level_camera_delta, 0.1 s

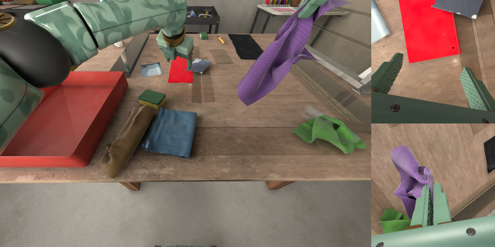R 253 48 352, 0 87 49, 17 -49 86, 4. L -28 234 520, 5 85 52, 91 17 -37, 83. Base. Head 0 50. Camera 347, 0 77 64, 100 0 0

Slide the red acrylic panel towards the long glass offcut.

R500500500500500500502 L500500500
